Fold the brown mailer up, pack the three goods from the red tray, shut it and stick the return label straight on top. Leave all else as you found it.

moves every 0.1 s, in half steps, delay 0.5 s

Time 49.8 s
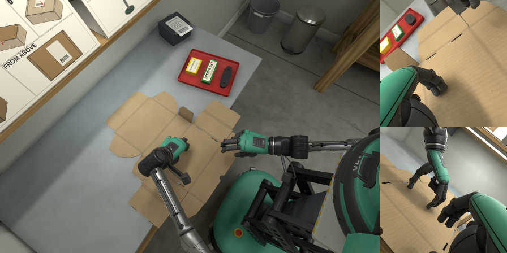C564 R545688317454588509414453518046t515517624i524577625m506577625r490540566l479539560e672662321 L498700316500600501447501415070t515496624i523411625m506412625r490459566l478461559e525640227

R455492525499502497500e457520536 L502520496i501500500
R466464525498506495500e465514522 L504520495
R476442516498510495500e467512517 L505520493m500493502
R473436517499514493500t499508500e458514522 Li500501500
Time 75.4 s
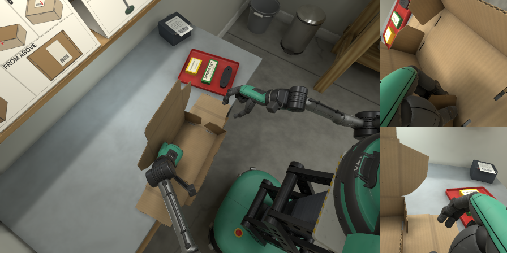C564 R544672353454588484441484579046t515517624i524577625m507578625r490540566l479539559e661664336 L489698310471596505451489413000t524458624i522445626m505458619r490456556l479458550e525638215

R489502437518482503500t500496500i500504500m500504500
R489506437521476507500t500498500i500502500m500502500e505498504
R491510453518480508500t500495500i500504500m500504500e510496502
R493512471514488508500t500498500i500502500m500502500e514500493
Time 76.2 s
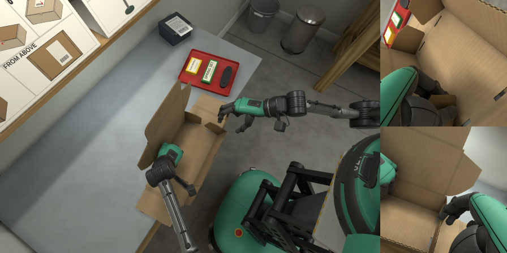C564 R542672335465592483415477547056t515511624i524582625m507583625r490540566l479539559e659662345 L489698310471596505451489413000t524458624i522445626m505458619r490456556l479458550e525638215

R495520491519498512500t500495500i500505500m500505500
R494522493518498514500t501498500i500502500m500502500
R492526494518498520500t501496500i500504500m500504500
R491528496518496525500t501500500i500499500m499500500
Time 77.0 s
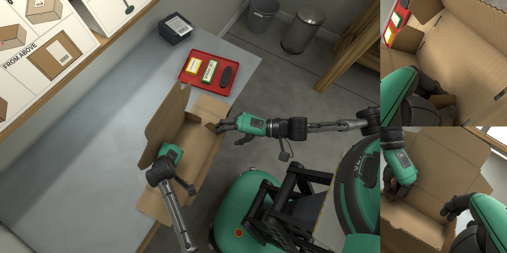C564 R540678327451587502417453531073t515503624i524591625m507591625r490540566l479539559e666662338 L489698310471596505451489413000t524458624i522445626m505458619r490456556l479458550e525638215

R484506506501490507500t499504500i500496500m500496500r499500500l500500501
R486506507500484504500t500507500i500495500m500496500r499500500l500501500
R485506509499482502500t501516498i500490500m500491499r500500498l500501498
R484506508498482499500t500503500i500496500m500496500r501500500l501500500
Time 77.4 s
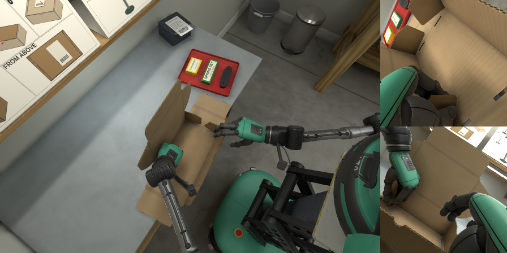C564 R539681326439579508424439523072t515503624i524590625m506591625r490540566l479539559e670662332 L489698310471596505451489413000t524458624i522445626m505458619r490456556l479458550e525638215

R483506504496482490500t500501500i500498500r500500501l500499501
R486510503493484480500t499496501i500499500m500499501
R488512504491484475500t500501500m500499500
R488512502492486473500t500509499i500495500m500496500r500500498l501501499
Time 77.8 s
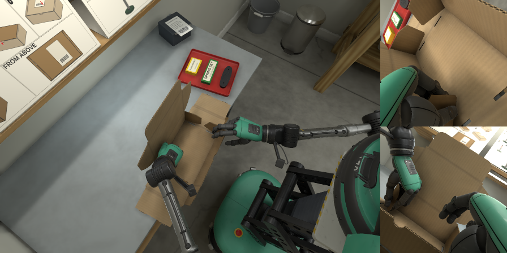C564 R536682327435576505426435516059t515511624i524584625m506585625r490540566l479539559e669661336 L489698310471596505451489413000t524458624i522445626m505458619r490456556l479458550e525638215

R490512504490494472500t500501500i500498500m500496500r501500500l501500500
R491512505487504473500t500507499i500496499m500496499r500500499
R494508504492504484500t500496500i500501500m500498500r500500501
R496502500496502494500
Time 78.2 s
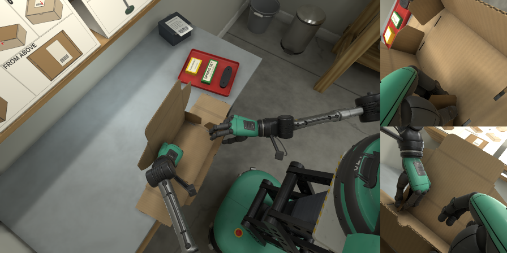C564 R534683328440580495420440508048t515517624i524578625m506581625r490540566l478539559e664657352 L489698310471596505451489413000t524458624i522445626m505458619r490456556l479458550e525638215

Re497496507
hold
hold
R500470500t500497500i500503500m500504500 Lt496469485i498517493m500503499
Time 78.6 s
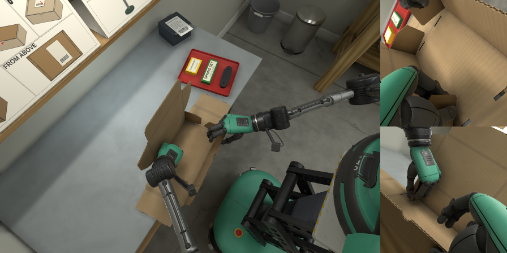C564 R533686328456589487410457509039t515521624i524574625m506576625r490540565l479539559e655652364 L489698310471596505451489413000t524458624i522445626m505458619r490456556l479458550e525638215

R502438501501498498500 Lt495473487i499515494m500501500
R493434501502496494500t500492500i500508500m500508500 Lt495476489i499514494m500500501
R480450502505492487500t500488500i500512500m500511500 Lt495478491i499513495m500499501
R465472505508488480500 Lt494479491i498512495
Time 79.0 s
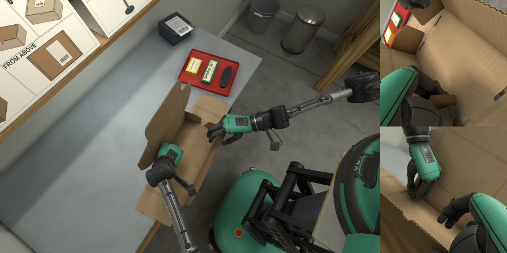C564 R533686328458590486409459510043t515518624i524576625m506575625r490540566l479539559e654651366 L489698310471596505451489413000t524458624i522445626m505458619r490456556l479458550e525638215

R453490509512484472500i500505500 Lt494480492i499511496m500499501
R448502511514480471500 Lt494481492m500499501
R445504512514480471500
R445506512512482470500 Lt494481493i499510496m500499500
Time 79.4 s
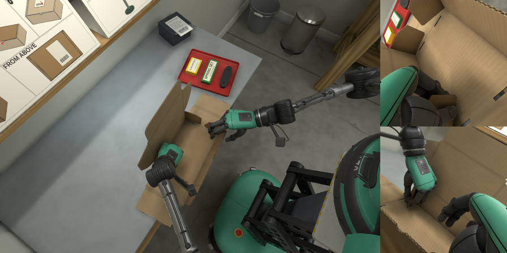C564 R534676328459590487409460509051t515514624i524580625m506580625r490540566l479539559e652649369 L489698310471596504451489413000t524459624i523445626m505457620r490456556l479458550e525638215

R449508509512482470500 Lt494482493
R458524508512484477500
R466544508509490484500
R479564504504496491500
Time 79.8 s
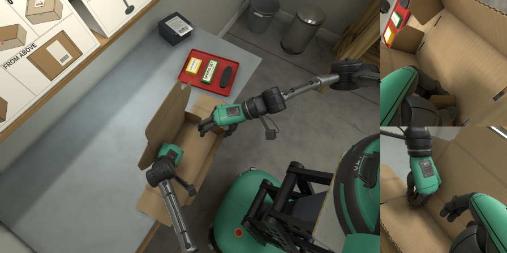C564 R527673329477597491403477496070t515504624i524589625m506589625r490540566l479539559e636644374 L489698310471596504451489413000t523459624i523445626m505456621r490456556l479458550e525638215

R490576502
R497584503
R495580502 L496526498
R496570500 L496516498
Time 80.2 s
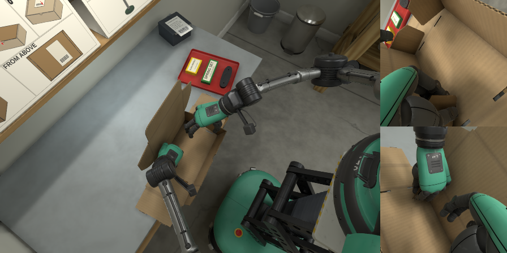C564 R518675332498600499402498482070t515504624i524589625m506589625r490540566l479539559e618640373 L489698310471596504451489413000t523460624i523445625m505455621r490456556l479458550e525638215

R497554501 L496504498
R502530496500504500500 L496502498495506496500
R509512489500510500500 L499504497497510497500
R513512484499514497500 L500506496499512497500
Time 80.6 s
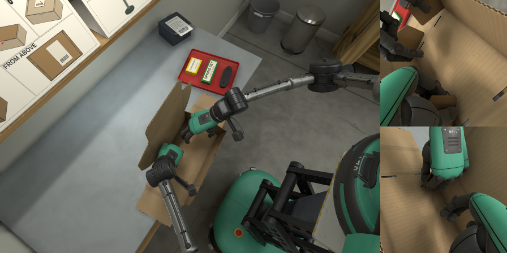C564 R516689332502600500402502481070t515504624i524589625m506589625r490540566l479539559e617643369 L490698310471596504451489413000t523460624i523445625m505455621r490456556l479458550e525638215

R515510480499512497500m501501501e505506493 L500506496501514498500
R516510478500512496500 L500506496500514500500
R514510482500512496500 L502506496498512499500
Rm502498501 L501506498498508499500
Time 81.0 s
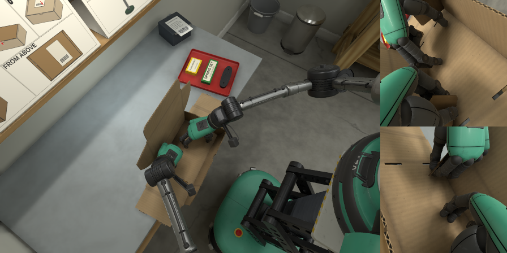C564 R515699332501600500402501481069t515504624i523589625m506588624r490540566l479539559e618646366 L489698309472596503450488414000t524459624i523444626m505455621r490456556l478458551e524638215

R507510494500502496500
R506516496t501500501m502497502 L502508505497492501500
R504522495 L504510506494482504500
R506524496m502496502 L507510505492480503500
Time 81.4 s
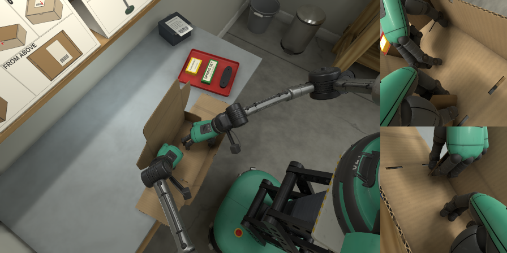C564 R517700329500600500400500491072t515504624i524590625m505592625r490540566l479539559e619648365 L489698308473596506442489419000t524459624i523444626m505455621r490456556l478458551e524637215

L506512507492480503500
Rm503497501 L506520507494486504500
Rt501503500i500498500m501498500 L507526505496494505500
Rt501507500i500496500m501496500r500500498l500501498 L504526502
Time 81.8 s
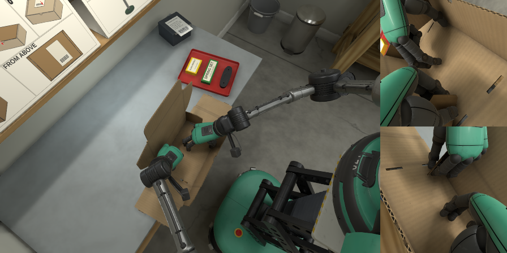C564 R518700328500600501400500494071t514504624i524589625m505591625r490540566l479539559e620649364 L490698308473596505442487420000t524459624i523444626m505454621r490456556l478458551e524637215

Rt502512500i500494500m500493500r500500497l500500497 L501524503
R504524500t503509500i500496500m501494500r500500497l501500497
Rt503507500i500498500m501495500r500500497l501500497
R504522502t503504500i500500501m501498500r500500497
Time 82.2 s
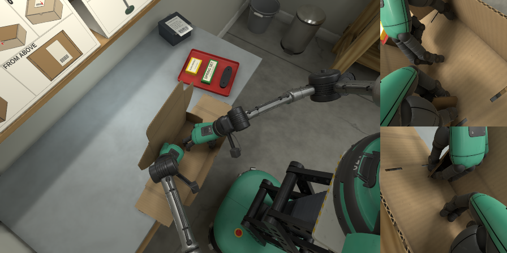C564 R518699327499600501400499495071t514504625i524589625m506590625r490540566l479539559e620649364 L490698309469595497454482413000t523460625i523446625m505454621r490456556l479458551e524638215

R499510502t503502501i500501501m500499501r500501498 L502512501
R495500502l500501500 L502502501
R499498497t501499501m500500501r500501501 L501500503
R509500493t500496499i501504499m500503500r500500504l500500503
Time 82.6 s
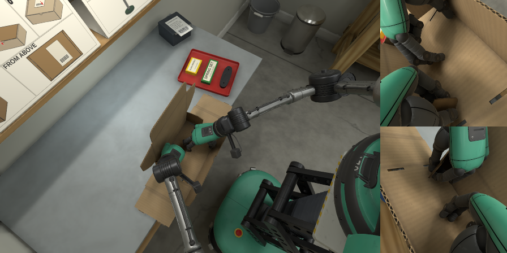C564 R518700327500600501400500494067t512506624i523586625m506589625r490540563l479539557e619649364 L491699309467594497455481413000t522462625i523447625m505454621r490457556l479458550e525638215

R518500488t500497499m500503500l500500503
R519500486t500497499m500503500r499500503
R514500486m500501500r500500502l500500502
R511500489t501496500 Lt495482493
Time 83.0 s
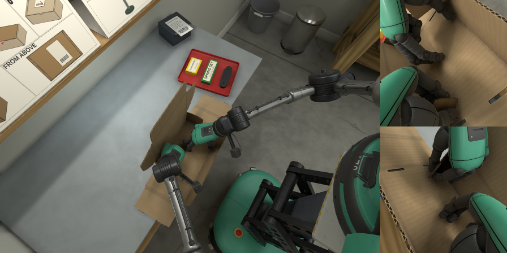C564 R518699327501600500400501494064t515508625i523586626m506587625r490541560l479540555e619649364 L491699308467594496455481413000t522461625i523447625m505454621r490457556l479458551e524638215

Rm500499500
R503502497t502495500l500499501 L498508499
L496518498
Rt502494500 L496528498
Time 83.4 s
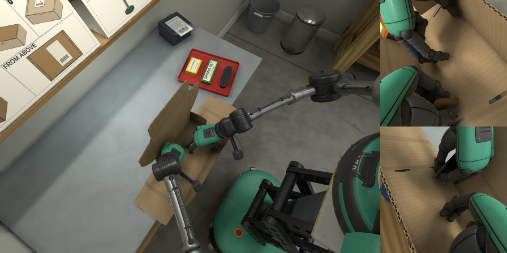C564 R521699325501600500400501494068t514507624i524589625m506590625r490541564l479540558e621649364 L491698309468595496455481413000t522460625i523446625m505453622r490456556l478458551e524638215

L496530498
Rt503493500
Rt503492500
Rt503491500
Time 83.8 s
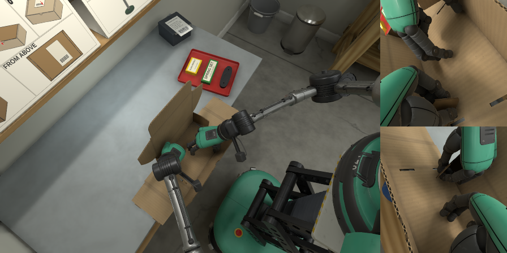C564 R522699324502600500400502494068t514507624i524590625m506590625r490540566l479539559e621650364 L491698309468595496454481413000t522460625i523446625m505453622r490456556l478458551e524638215

Rt504491499
Rt504491499
Rt504490499
hold
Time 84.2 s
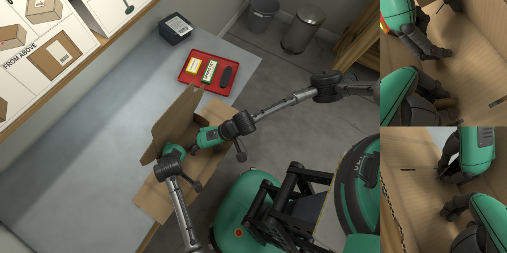C564 R522699323501600501400501494067t513507624i524590625m506589625r490540566l478539560e621650364 L491699309467594497455481413000t521461625i523447625m505453622r490457556l479458550e525638215

Rt504490499
Rt505489499
R497496501 Lt497475489i498510496m500503498
R491472507 Lt499465482i497515493m500508495
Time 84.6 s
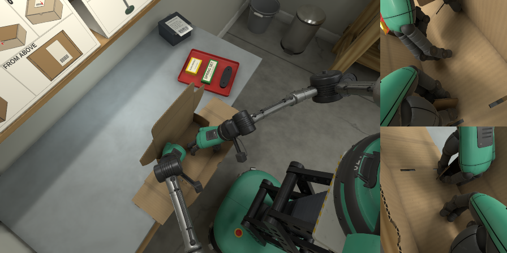C564 R522699323501600501400501494068t514507624i524590625m506589625r490540566l478539560e621650364 L491699309467594498455482413000t521461625i523447625m505453622r490457556l479458550e525638215

R485446511 Lt499465481i497516493
R484418513t501499500 Lt499465481
R493410512499502502500t497506501i500495500m500496500 Li494514493
R511420520500508506500t497513501i500489500m500490500e510480528 Li493512495
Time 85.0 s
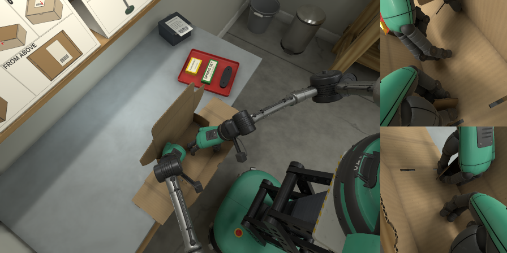C564 R522699323501600501400501494069t514506624i524590625m506589625r490540566l478539560e621650364 L491699309467594498455482413000t521461625i523447625m505453622r490457556l479458550e525638215

R529444529498514510500t497514500i500487500m500488500
R540470540498522516500t499512500i500494500m500494500 Li498514493
R548492546497526523500t500511500i500496500m500495500
R552502548496528524500t500504500i499497500m500496499l500500499 L497524497
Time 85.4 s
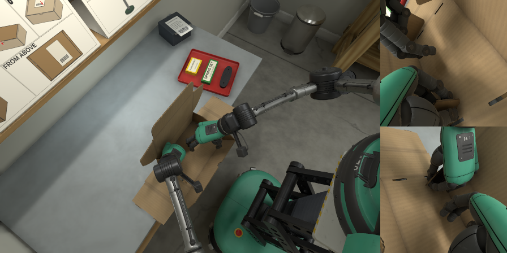C564 R521688325501600500400501494078t519496624i524590625m506589625r490540566l478539560e619647366 L491699309466594497455481413000t523462625i527449624m505456620r490457556l479458550e525638215

R554504548497528523500t500499500i499500500m500499500
R554504548497530523500t500502500i500499500m500499500
R554506548499530523500t500511498i500495499m500495499r500500499
R554510546499528523500t500501500i500500501m501500500r499500500e592478502
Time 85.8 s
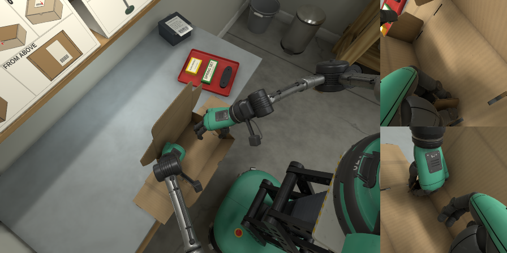C564 R526675330493600500400493504052t515511624i524577625m506578625r490540566l478539560e626644372 L491699309467594497455481413000t523461625i524448625m504455620r490457556l479458550e525638215

R552514546497528523500t500499500i500501500m500501500l501500501e585474499
R548518542496528524500t500497501m500502501r500500501e576480490
R544522536498528525500
R541524532499530523500
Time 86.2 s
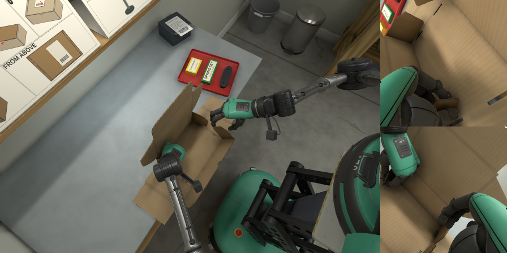C564 R537674340475597501406475524046t515515624i523576625m506576625r490540566l478539559e647644374 L491699309467594497455481413000t523461625i525448624m504455620r490457556l479458550e525638215

R539526531497530523500
R539530531497530523500
R539532531499530523500
R538530529499528523500
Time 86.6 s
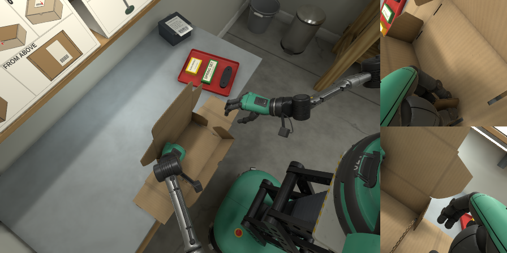C564 R549676349458591506419460543042t515518624i524575625m506575625r490540566l479539560e665640374 L491699309467594497455481413000t523461625i525448624m504455620r490457556l479458550e525638215

R532526526498524521500
R517516516499516513500
hold
hold
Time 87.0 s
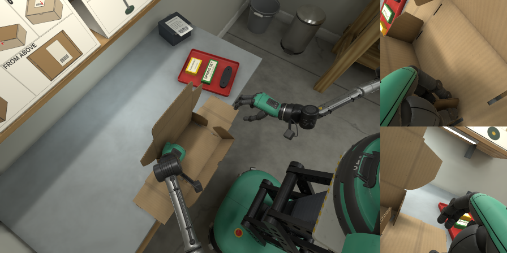C564 R558681355445582514438448559042t515519625i524575625m506575625r490540566l479539560e676639368 L491699309467594497455481413000t523461625i525448624m504455620r490457556l479458550e525638215

R496502500
hold
hold
R497502501
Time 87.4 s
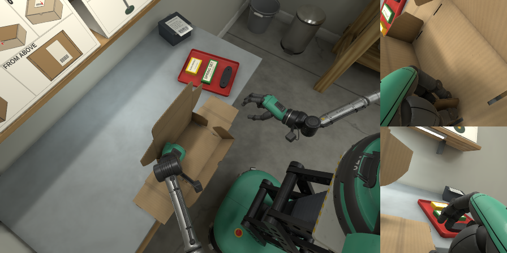C564 R564685360436574523457441568042t515519625i524575625m506575625r490540566l479539560e682641362 L491699309467594497455481413000t523461625i525448624m504455620r490457556l479458550e525638215

hold
R498500499
R497500501
hold
Rt500499500i500501501m500501500
R486498481503490499500t500495500i500505501m500506500
R474494454509478499500i500505500e488506504
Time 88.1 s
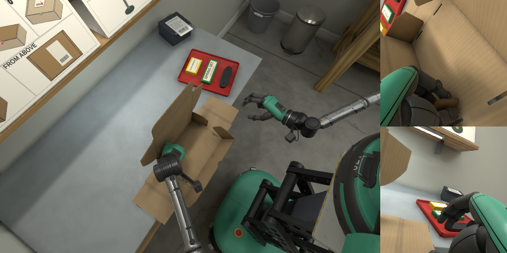C564 R565685360437573524457441568042t515519625i524575625m506575625r490540566l479539560e682641362 L491699309467594497455481413000t523461625i525448624m504455620r490457556l479458550e525638215

R463492437512470498500t500496500
R462492436513468499500t500499500i500500499m500499500
R460494436513468499500t500496500i500503500m500502500
R459494433512468498500t500497500
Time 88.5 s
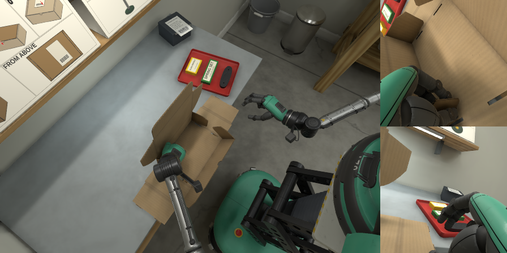C564 R564685360436573524457441568043t515518625i524576625m506576625r490540566l479539560e682641362 L491699309467594497455481413000t523461625i525448624m504455620r490457556l479458550e525638215

R453496426512472498500m500503500
R447502419510474496500t500501500i500499500m500500499e456540480
R440504425510478496500t500501500m500499500e446542478
R437504437512480498500t500502500e445540477
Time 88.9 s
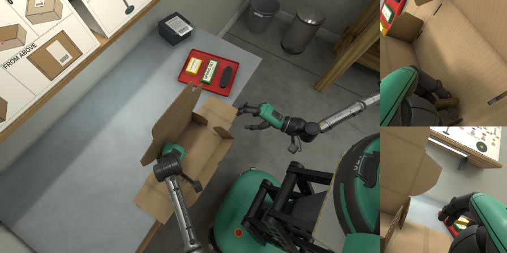C564 R558683346433572517443436551051t515514625i524580625m506580625r490540566l479539560e679643362 L491699309467594497455481413000t523461625i525448624m504455620r490457556l479458550e525638215

R440502466510486502500t500503500i500499500m500499500e450530484
R447500497507494505500t500501500e462518493
R454500518504498506500
R460500522502498505500
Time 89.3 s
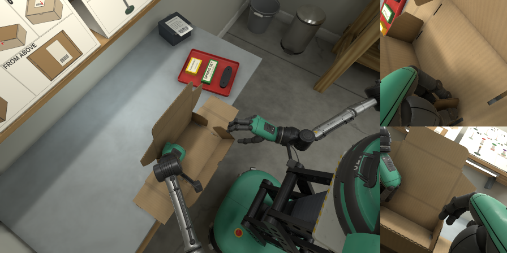C564 R548683330432573509433433533056t515512625i524582625m506582625r490540566l479539560e672650358 L491699309467594497455481413000t523461625i525448624m504455620r490457556l479458550e525638215

R473498519
Rt500500499i500499500m500499500
R523500507494502498500t500504500i500498500
R564500512488504493500t500508500i500496500m500497500r500500498l500501498
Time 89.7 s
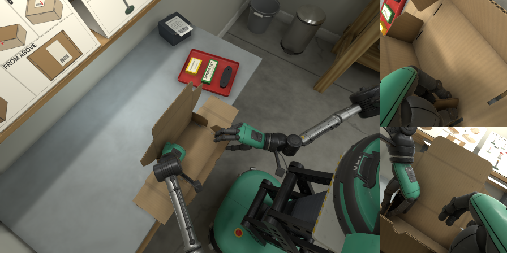C564 R536683324430570509433430524053t515513625i524581625m506581625r490540566l479539560e662657355 L491699309467594497455481413000t523461625i525448624m504455620r490457556l479458550e525638215

R580500538485510494500t500509500i500496500m500496500r500500497l500500498e569454531
R570502570485516500500t500509499i500495500m500495500r500500497l500500497e563446535
R556504588486522503500t499500500i500498500m500498500r500500502l500500501e555450529
R548508587486528503500m500499500r500500502l500500502e544458520
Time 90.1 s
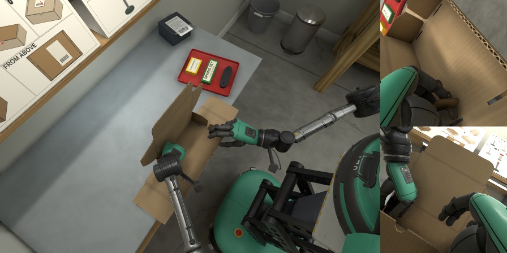C564 R532682327428569509434428523053t515512624i524580625m506580625r490540566l479539560e658657355 L491699309467594497455481413000t523461625i525448624m504455620r490457556l479458550e525638215

R542510580487532501500
R536512576486534498500t500498500
R533514572486534496500
R532514570486534496500
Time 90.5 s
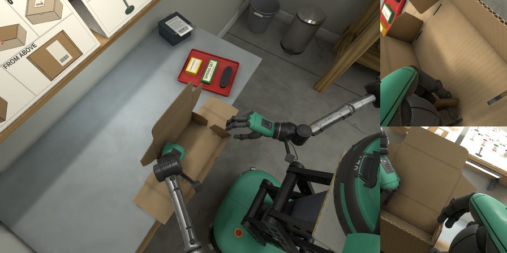C564 R549682337430571508435433536038t515523624i524575625m506576625r490540563l479539557e671649361 L491699309467594497455481413000t523461625i525448624m504455620r490457556l479458550e525638215

R522510550492526499500
R507506525496512498500
hold
hold
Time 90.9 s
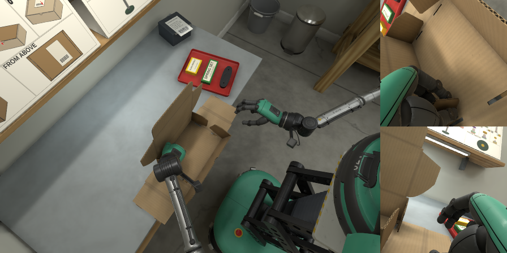C564 R558684354432572515446437556042t515519624i524575625m506576625r490540566l479539559e679641364 L491699309467594497455481413000t523461625i525448624m504455620r490457556l479458550e525638215

R503528503501506503500t500501500i500499500
R510554508503510508500t500503500m500499500e497524477
R511568509502510510500t501509499i500496500m500496500r500500499l500500499
R506564511502510510500t500502500i500499500m500499500r500500501l501500500
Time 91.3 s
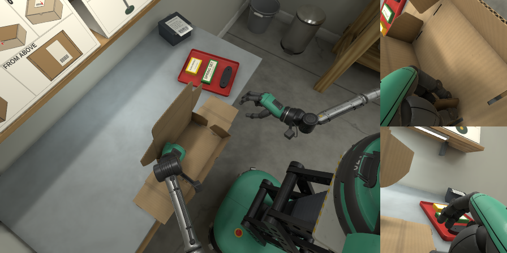C564 R562685362435574521454441566042t515519624i524575625m506575625r490540566l479539560e681640364 L491699309467594497455481413000t523461625i525448624m504455620r490457556l479458550e525638215

R488554519502510510500t500498500r500500501
R469540528504508510500l500500501
R455522535
R450504536
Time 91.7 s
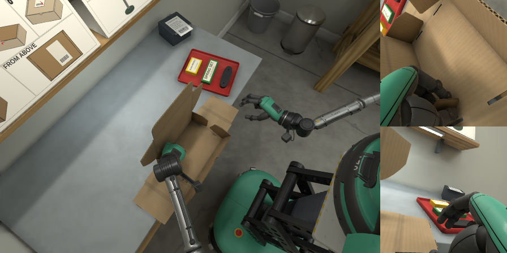C564 R564692363434571525459438567039t515520624i524574625m506575625r490540566l479539559e681642361 L491699309467594497455481413000t523461625i525448624m504455620r490457556l479458550e525638215

R466470525
R484444506
R492430494
R488428488t500501500e506488516
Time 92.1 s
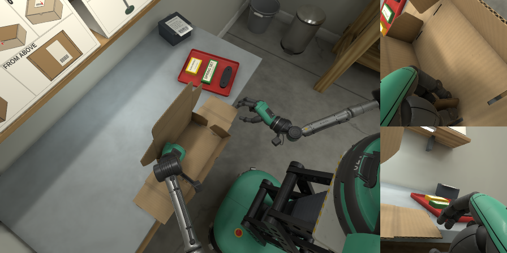C564 R561702368430565530468434568038t515521624i524573625m506574625r490540566l479539560e677650355 L491699309467594497455481413000t523461625i525448624m504455620r490457556l479458550e525638215

R484430482494502498500m500499500e500494511
R479434478489504495500e492502503
R476444479482504490500e485506500
R476456479475502487500t502502500e479508504
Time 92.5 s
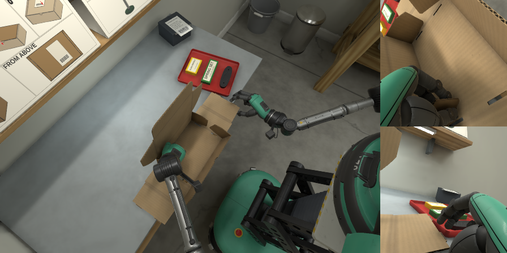C564 R555694371430565530468434568039t515520624i524573625m506574625r490540566l478539560e674651356 L491699309467594497455481413000t523461625i525448624m504455620r490457556l479458550e525638215

R476468479470500488500
R474476478469496485500t502501500i500501500m500501500
R475482481470490483500
R478488484473484482500t502500500
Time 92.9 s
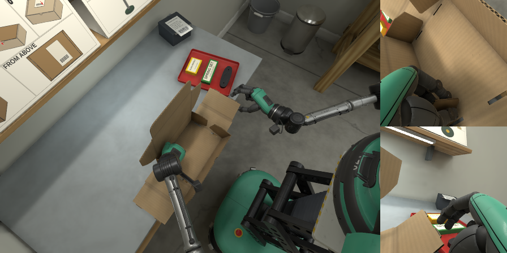C564 R552680367432568528468439572040t514519624i524573625m506573625r490540566l479539560e674649358 L491699309467594497455481413000t523461625i525448624m504455620r490457556l479458551e525638215

R481492483474482480500
R484494482475482481500t502497500i500503500m500503500
R484496480481478483500t502495500m500504500
R486498481488472486500t501494500
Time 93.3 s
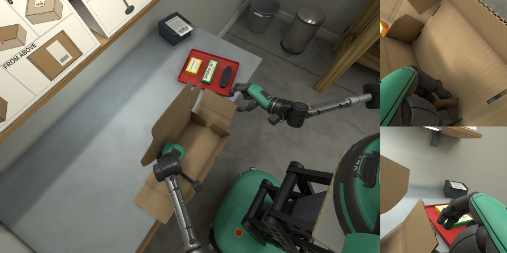C564 R548674362440579512462458583039t514520624i524574625m506574625r490540566l479539560e669651359 L491699309467594497455481413000t523461625i525448624m504455620r490457556l479458551e525638215

R485500483496470490500i500501500
R488500482499466491500t500499500
R489502480503464493500t499501500
R490502476504466495500t499498500i500503500m500503500
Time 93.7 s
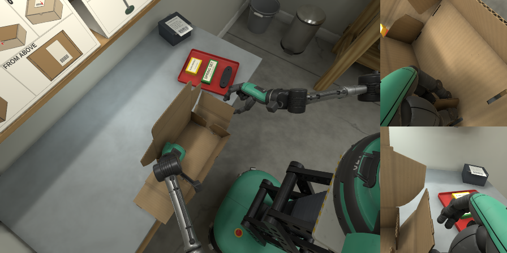C564 R545672357450586490448479583042t515519624i524576625m506576625r490540566l478539560e664649365 L491699309467594497455481413000t523461625i525448624m504455620r490457556l479458551e525638215

R490500461510476498500t499498500e485496509
R491498444515484500500i500503500
R490502435520482504500t500496500i501504500m500503500
R491506438520476508500t500497500
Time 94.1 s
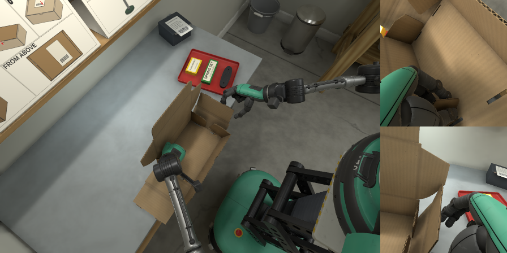C564 R543672352461589478429486569049t516515624i524578625m506578625r490540566l478539560e661645370 L491699309467594497455481413000t523461625i525448624m504455620r490457556l479458551e525638215

R492510451518480510500t500496500i501505500m500504500
R494512467514488508500
R496512474514494508500t500496500i501504500m500504500
R495512476513494510500
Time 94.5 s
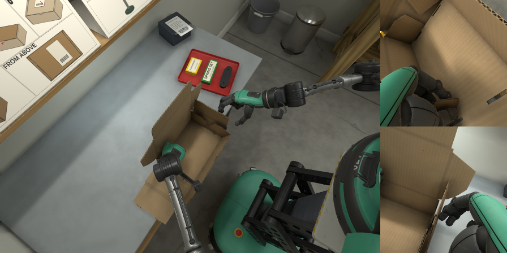C564 R542672343466592480418481554054t515513624i523582625m506581625r490540566l479539560e658644372 L491699309467594497455481413000t523461625i525448624m504455620r490457556l479458551e525638215

R495514481515496511500t500496500i501504500m500504500
R495520487517498511500
R495522491519498512500t500496500i500504500m500504500
R495522491518498514500i500502500
